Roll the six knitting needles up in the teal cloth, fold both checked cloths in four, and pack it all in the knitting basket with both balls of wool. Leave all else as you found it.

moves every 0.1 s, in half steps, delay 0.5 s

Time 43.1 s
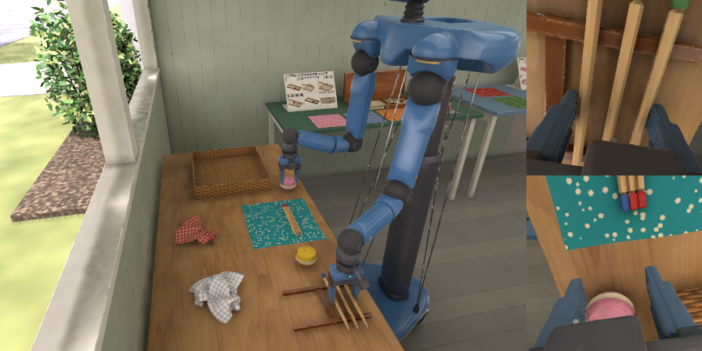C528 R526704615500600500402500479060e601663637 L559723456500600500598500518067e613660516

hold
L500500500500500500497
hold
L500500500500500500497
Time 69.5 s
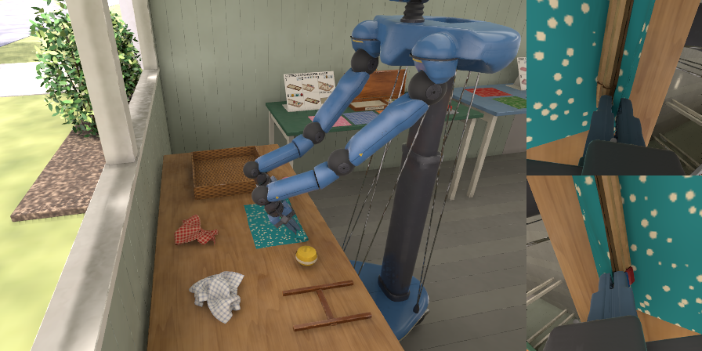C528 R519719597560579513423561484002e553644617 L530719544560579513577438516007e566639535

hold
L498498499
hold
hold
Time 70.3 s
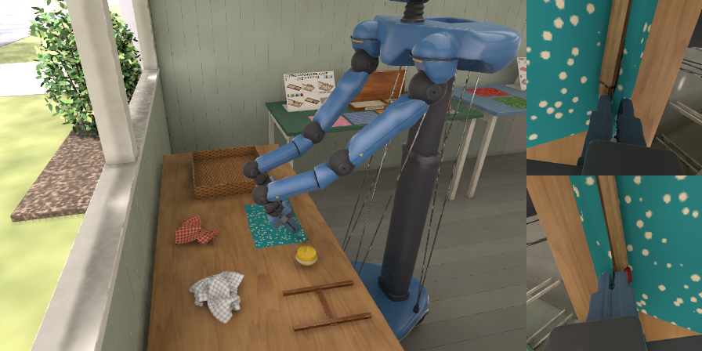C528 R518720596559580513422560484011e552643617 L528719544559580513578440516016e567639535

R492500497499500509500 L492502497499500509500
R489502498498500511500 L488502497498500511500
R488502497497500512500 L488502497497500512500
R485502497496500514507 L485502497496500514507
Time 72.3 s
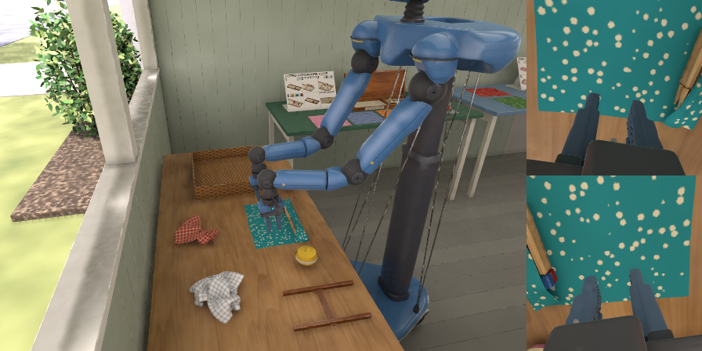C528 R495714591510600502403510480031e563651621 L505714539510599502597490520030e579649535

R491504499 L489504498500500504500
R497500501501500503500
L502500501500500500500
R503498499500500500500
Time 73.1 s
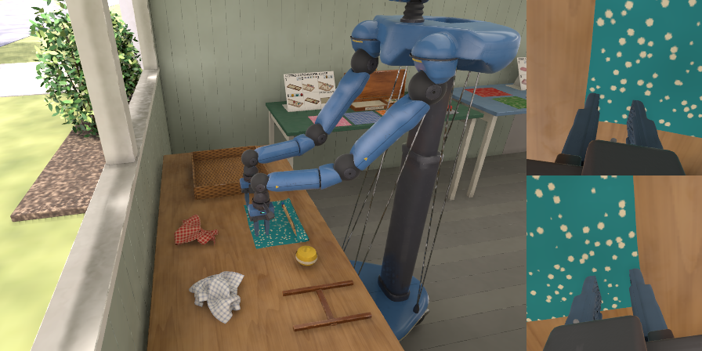C528 R483718589500600500402500480031e556646618 L493718536500600500598500520030e572644534

R495512504500502500500 L493510503
R493514503 L492514502
R493518503 L491518503
R492518505 L492518505
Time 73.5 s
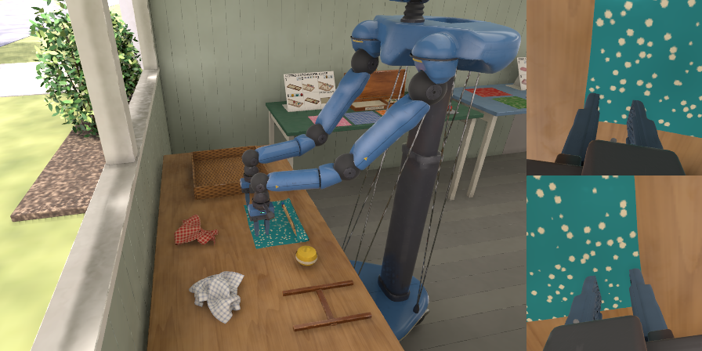C528 R483718589500600500402500480031e556646618 L493718536500600500598500520030e572643534

R495516504 L495514504
R499514502 L497514501
R498512499 L497512501
R500510500 L500512500
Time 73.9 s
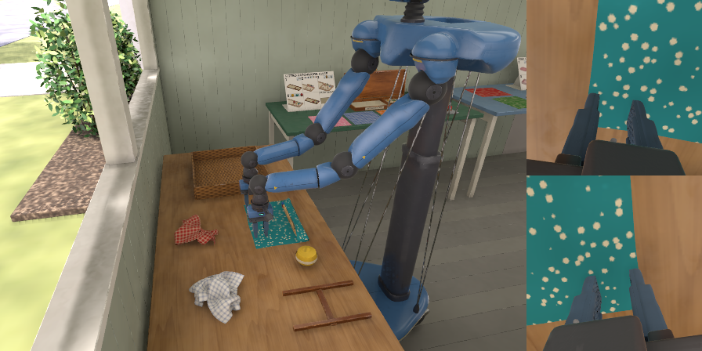C528 R482721589500600500402500481031e554645618 L492721537500600500598500520030e569641535

R500508500 L500508500
R500508500 L500506500
hold
hold
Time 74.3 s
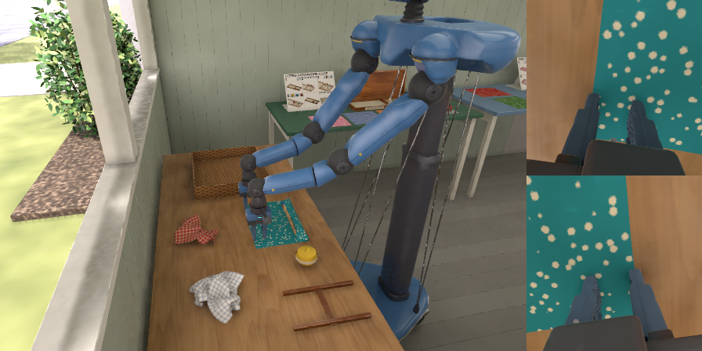C528 R481725590500600500402500481031e552643618 L491725538500600500598500520030e566638535

hold
R500502500500502500497 L502502501500500500497
hold
hold
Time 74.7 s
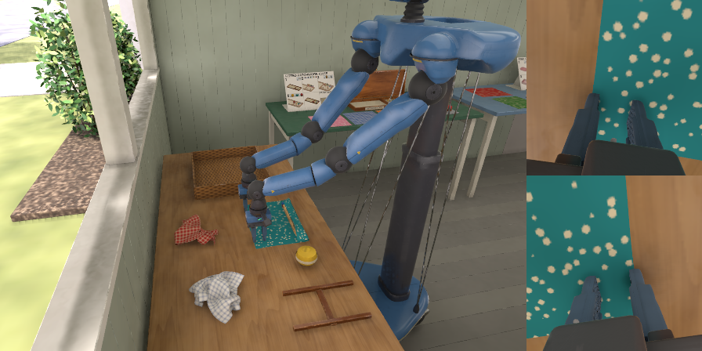C528 R480727590500600500402500481031e551642617 L490726538500600500598500520030e564636535

R502502501500500500508 L501502498500500500496
R502502501500500500497 L501502498500500500508
R500502500 L500502500500500500497
hold
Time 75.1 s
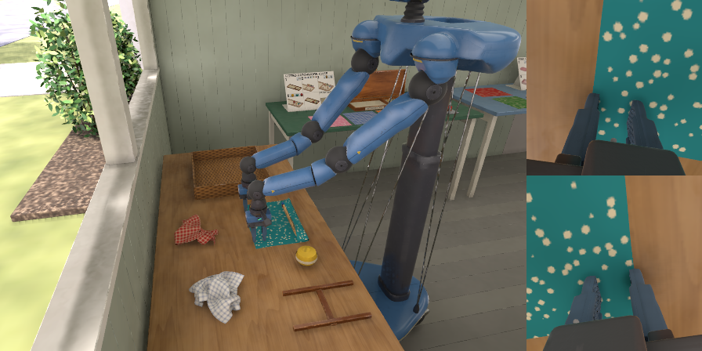C528 R480727590500600500402500481031e551642617 L490726538500600500598500520030e564636535

R500502500500500500496
hold
R500502500500500500497 L500502500500500500497
hold
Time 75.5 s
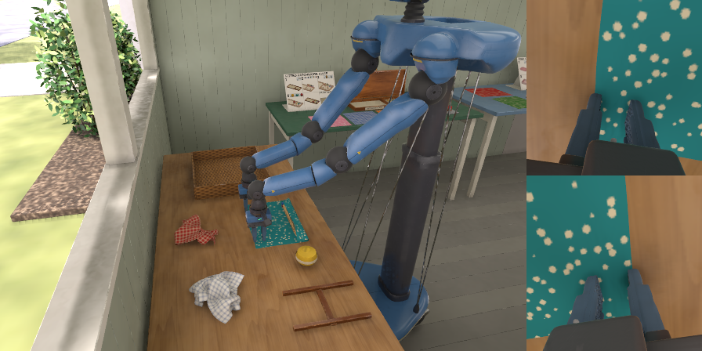C528 R480727590500600500402500481028e551642617 L491726538500600500598500520027e564636535

R500502500500500500497 L501502498500500500497
hold
R500502500500500500497 L500502500500500500497
hold
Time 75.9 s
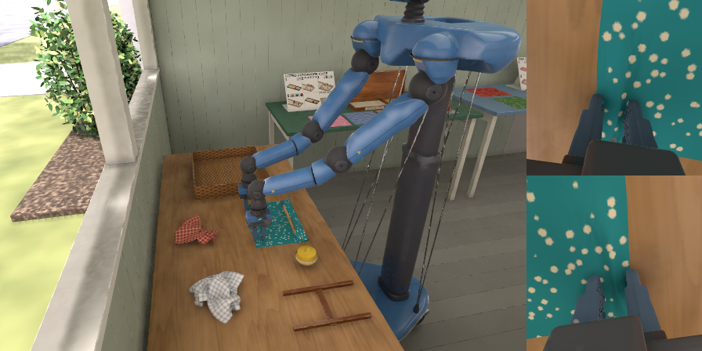C528 R480727590500600500402500481021e551642617 L491726538500600500598500520021e564636535

R500502500500500500497 L500502500500500500497
hold
R500502500500500500497 L500502500500500500497
hold
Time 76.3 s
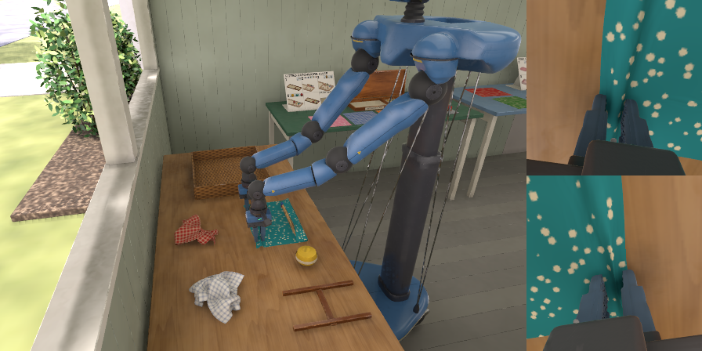C528 R480727590500600500402500481016e551642617 L491726538500600500598500520015e564636535

R500502500500500500497 L500502500500500500497
hold
R500502500500500500497
hold
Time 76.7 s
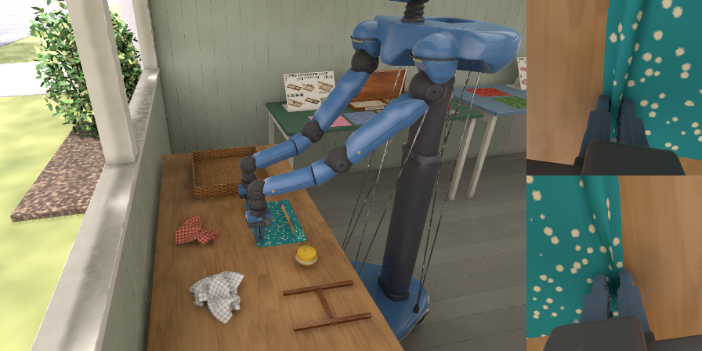C528 R480727590500600500402500481009e551642617 L491726538500600500598500520009e564636535

hold
R500502500500500500508
hold
hold
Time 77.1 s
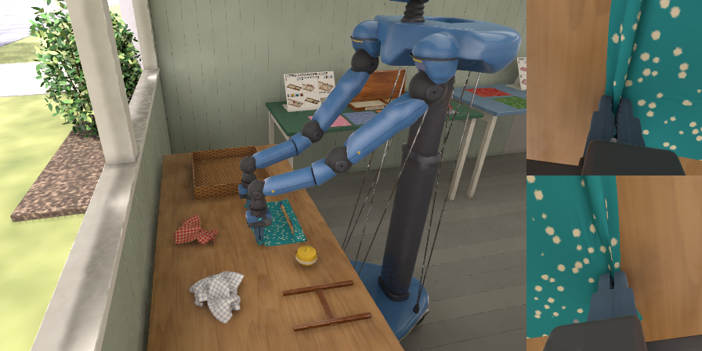C528 R480727590500600500402500481002e551642617 L491726538500600500598500520007e564636535

hold
hold
hold
hold
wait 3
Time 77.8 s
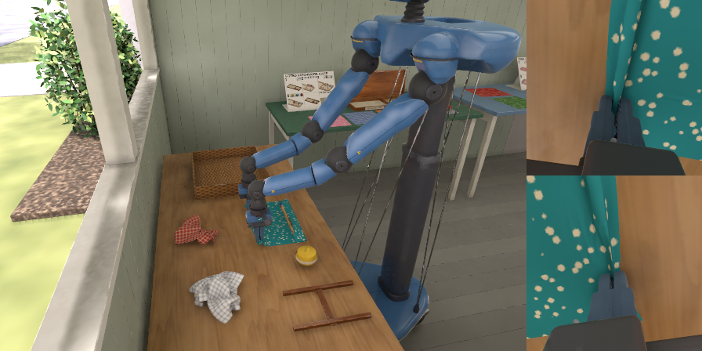C528 R480727590500600500402500481002e551642617 L491726538500600500598500520007e564636535

R502492501500498500507 L503494499
R504482500 L504482500
R508470503 L506470502
R511462502 L511462502500502500500
R512462503 L512460500
R511462502 L511462502
R513466501 L515466503
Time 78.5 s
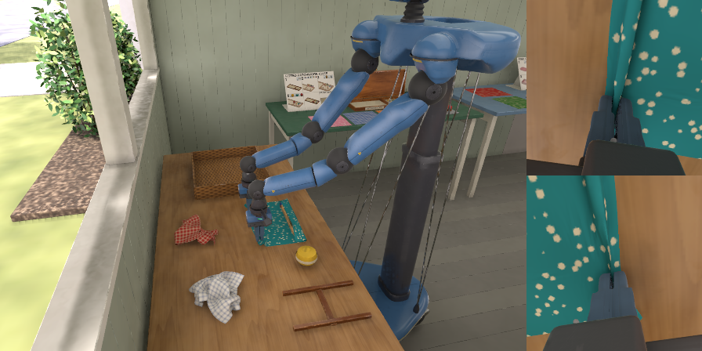C528 R481725590500600500402500481002e551643617 L491726538500600500598500520007e565637535

R518468502 L517468504
R521466504 L521468504
R525464506 L526464505
R529468507 L530466505
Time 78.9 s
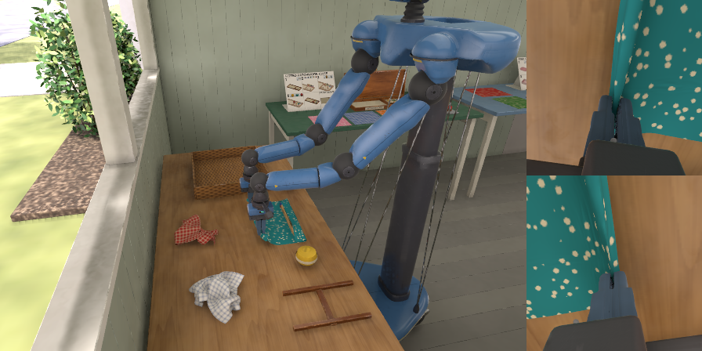C528 R483717590500600500402500481002e556646619 L493717538500600500598500519007e571643535

R532470506 L532470506
R530474505 L530474505
R530478505 L530478505
R532482506500500500500 L532484506
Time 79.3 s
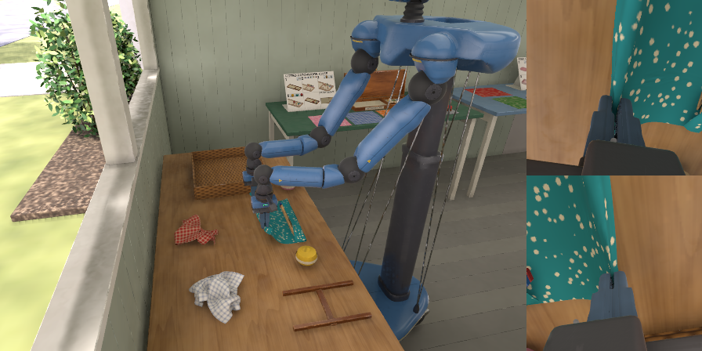C528 R487710591500600500402500481002e561650621 L497710539500600500598500519007e576647535

R532486506499500502500 L532486506499500502500
R533486507500500504500 L532486506500500504500
R534486506498500506500 L534486506500500504500
R534488506498500506500 L536488507498500506500
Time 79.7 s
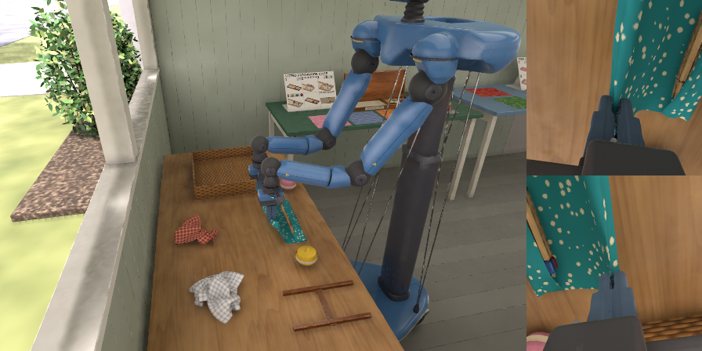C528 R493703592500600500402500481002e566653622 L504703540500600500598500519007e583651536

R536490507500500507500 L536490507497500508500
R536492507499500509500 L534492506497500508500
R533494507499500509500 L533492507499500509500
R533496507497500508500 L533494507499500509500
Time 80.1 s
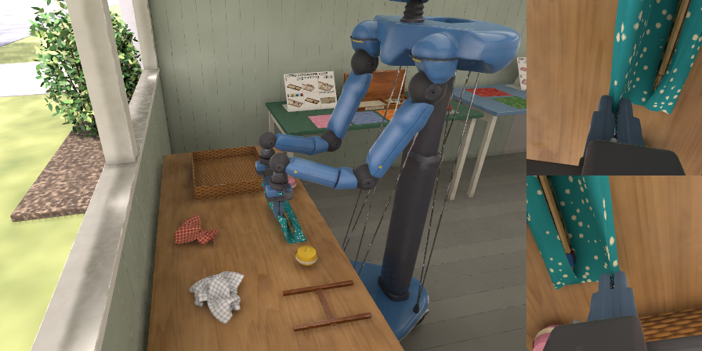C528 R501700594497600499402497481002e573656625 L511700541497600500598503519007e590655536

R534498506497500508500 L534498506497500508500
R534500506497500508500 L534502506497500508500
R533504507498500506500 L533504507498500506500
R533508507500500507500 L533508507498500506500
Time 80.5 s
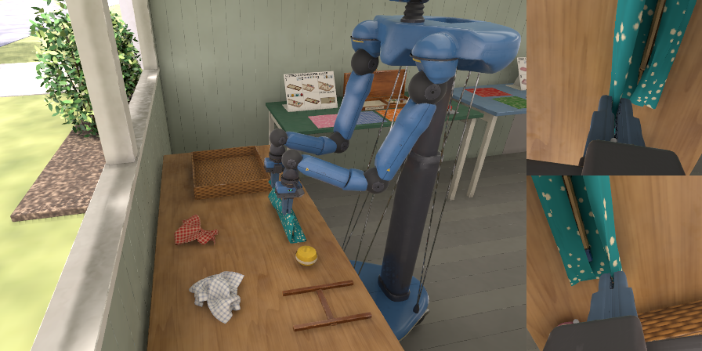C528 R509698595491600498402491481002e583660628 L519698543491600498598509519007e600659536

R533512507500500507500 L533512507498500506500
R533514507498500506500 L534514506498500506500
R533516507497500508500 L533516504500500507500
R532518506497500508500 L532518506500500507500
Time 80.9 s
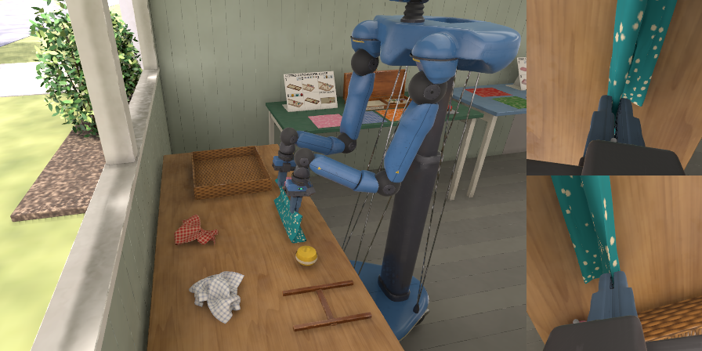C528 R516697597485599496403484481002e593662632 L526697544485599497597516519007e610661536

R532520506498500506500 L532520506498500506500
R530520505498500506500 L530520505497500508500
R527518506497500508500 L530518505497500508500
R527518506499500509500 L530518505498500506500
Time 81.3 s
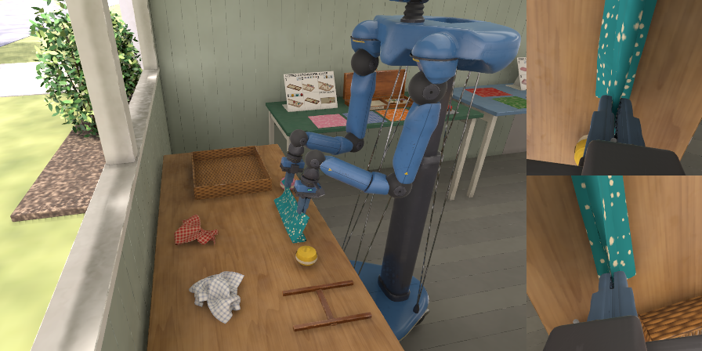C528 R523700598479598496404479481002e602663637 L534700546480598496596521519007e620663535

R527518506500500507500 L527518506500500507500
R527520506498500506500 L526520505500500507500
R526520505498500506500 L526520505498500506500
R526522505498500506500 L525520506498500506500
